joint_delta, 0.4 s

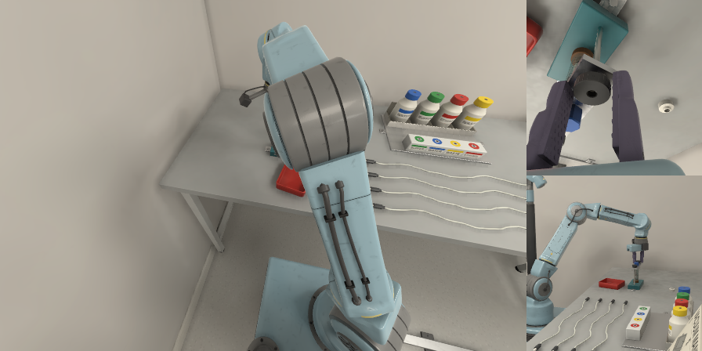R joints -59 30 -45 82 -6 91 30, 512 268 125, 0 0 -100, 70 72 0, 33. Torso joints 370. Camera 13 200 489, 60 12 -79, 20 -98 0

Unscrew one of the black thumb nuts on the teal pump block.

R434552339507580544906500
